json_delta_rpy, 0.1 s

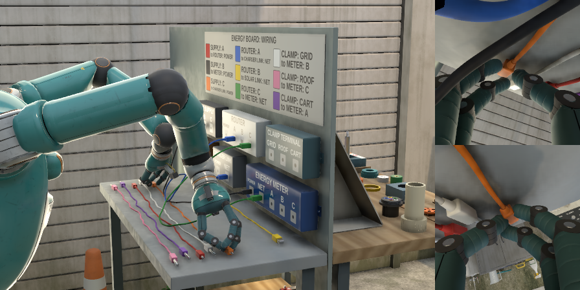R 503 -302 21, 6 -67 -74, 93 -23 28, 0, tips 0 -8 143, 12 13 146, -12 -2 142. L 502 325 21, -1 67 -74, -91 -30 -27, 5, tips 0 14 145, 12 -14 147, -12 -4 147. Base. Camera 27 -1535 510, 34 92 -19, 94 -35 -1

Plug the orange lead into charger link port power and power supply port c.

{"right": {"position": {"x": -7.3, "y": 1.1, "z": 7.7}, "rotation": {"roll": 0.0, "pitch": 0.0, "yaw": 1.0}, "thumb": {"thumb_x": 0.0, "thumb_y": -3.6, "thumb_z": 4.1}, "index": {"index_x": 0.0, "index_y": 1.7, "index_z": 1.6}, "middle": {"middle_x": 0.0, "middle_y": 2.9, "middle_z": 2.7}}, "left": {"position": {"x": -7.2, "y": -0.9, "z": 7.8}, "grip": 0.00, "thumb": {"thumb_x": 0.0, "thumb_y": -9.4, "thumb_z": -6.9}, "index": {"index_x": 0.0, "index_y": 8.0, "index_z": -4.7}, "middle": {"middle_x": 0.0, "middle_y": 7.4, "middle_z": -5.2}}}
